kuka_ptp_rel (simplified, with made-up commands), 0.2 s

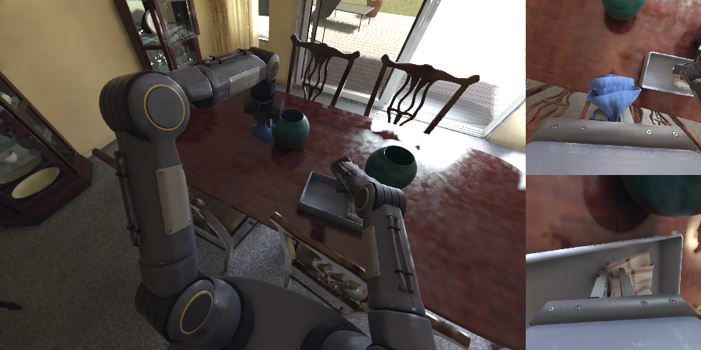R joints -7 92 -9 33 -46 65 37, 670 -197 758, 8 -48 -87, -12 -87 47, 20. L joints -10 33 -1 71 -22 70 14, 583 200 1118, 17 0 -98, 0 -100 0, 12. Torso joints 567. Base. Camera 46 25 1575, 59 20 -78, 32 -95 0

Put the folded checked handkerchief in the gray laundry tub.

R: PTP_REL {A1 -0.50, A2 -0.74, A3 0.01, A4 0.84, A5 0.09, A6 0.19, A7 0.28}
R: GRIP(19.8)
L: PTP_REL {A1 0.00, A2 -0.05, A3 0.00, A4 0.07, A5 0.00, A6 -0.03, A7 0.01}
L: GRIP(7.7)
